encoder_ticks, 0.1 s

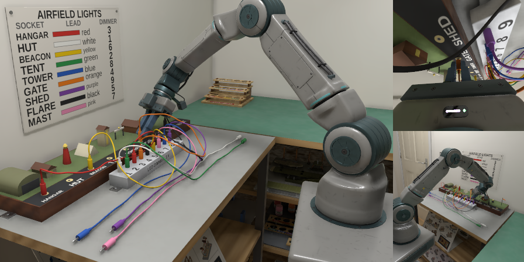R joints 26 41 1 84 44 62 -113, 651 -125 63, 28 56 -78, -90 44 -1, 11. Torso joints 391. Base. Camera 138 847 426, 31 -90 -31, -94 -33 0
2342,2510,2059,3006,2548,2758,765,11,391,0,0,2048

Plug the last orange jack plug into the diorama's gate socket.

2341,2521,2059,3003,2544,2755,762,0,391,0,0,2048
